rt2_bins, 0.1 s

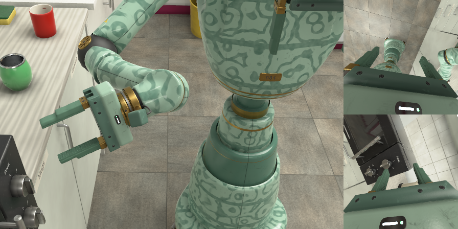R 533 -465 228, 44 -88 -18, -18 -28 95, 66. L 456 -46 376, 0 0 -100, 0 -100 0, 110. Camera 1005 -278 722, -74 1 -67, 0 100 2

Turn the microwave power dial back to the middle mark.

0 128 129 122 128 128 128 103 128 128 122 128 128 128 0
